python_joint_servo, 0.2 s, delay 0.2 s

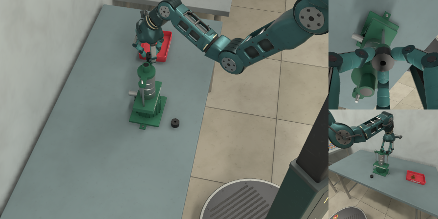R joints -18 28 83 15 -73 158, 562 182 252, 0 0 -100, -77 -64 0, 27, tips 0 -22 151, 19 11 151, -19 11 152. Torso joints 833. Base. Camera -369 773 1363, 50 -35 -79, -57 -82 0
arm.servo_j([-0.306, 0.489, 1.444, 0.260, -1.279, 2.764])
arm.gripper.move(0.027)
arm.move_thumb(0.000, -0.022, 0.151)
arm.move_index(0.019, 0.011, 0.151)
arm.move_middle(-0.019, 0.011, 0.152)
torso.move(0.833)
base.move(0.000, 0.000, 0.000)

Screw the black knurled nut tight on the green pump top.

arm.servo_j([-0.242, 0.583, 1.280, 0.599, -1.502, 2.134])
arm.gripper.move(0.038)
arm.move_thumb(0.000, -0.029, 0.152)
arm.move_index(0.025, 0.014, 0.151)
arm.move_middle(-0.026, 0.015, 0.152)
